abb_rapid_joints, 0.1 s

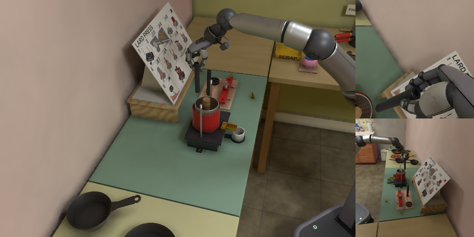R joints 140 11 -65 61 49 -56 -31, 502 -532 299, 1 -1 -100, 82 -57 1, 12, tips 13 26 104, 20 51 106, 5 50 105, -8 36 47. Torso joints 678. Base. Camera 1021 376 943, -33 -69 -65, -88 46 -5
MoveAbsJ [139.6,10.9,-64.6,60.9,49.5,-56.4,-30.6], vmax, fine, tool0;
g_MoveTo 11.8;
Set_thumb [12.9,26.0,104.4];
Set_index [20.3,50.5,105.6];
Set_middle [5.3,50.3,105.4];
Set_ring [-8.5,35.5,47.3];
Set_torso [678.1];
Set_base [0.0,0.0,0.0];

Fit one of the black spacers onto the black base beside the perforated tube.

MoveAbsJ [138.8,3.4,-65.9,60.4,50.5,-59.9,-24.0], vmax, fine, tool0;
g_MoveTo 0.0;
Set_thumb [13.9,39.8,100.2];
Set_index [18.8,43.0,103.2];
Set_middle [5.3,43.5,102.2];
Set_ring [-8.4,35.8,47.1];
Set_base [0.2,0.1,0.0];
